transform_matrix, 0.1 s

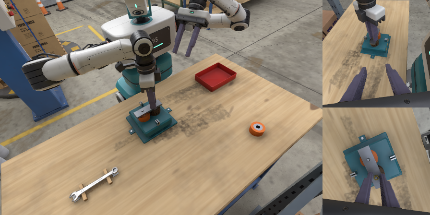R 361 -176 977, 0 0 -100, -81 58 0, 21. L 296 39 1087, 19 -63 -76, -96 -29 0, 52. Camera 805 -408 1488, -58 35 -74, 60 79 -10
right matrix: -0.580 -0.815 -0.004 0.361 -0.815 0.580 -0.002 -0.176 0.004 0.002 -1.000 0.977; gripper: 0.021
left matrix: 0.216 -0.958 0.187 0.296 -0.725 -0.285 -0.628 0.039 0.655 0.000 -0.756 1.087; gripper: 0.052

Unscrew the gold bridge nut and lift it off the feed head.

right matrix: -0.890 -0.456 -0.005 0.361 -0.456 0.890 0.000 -0.176 0.004 0.002 -1.000 0.978
left matrix: 0.215 -0.959 0.187 0.296 -0.724 -0.285 -0.628 0.039 0.655 0.000 -0.756 1.087
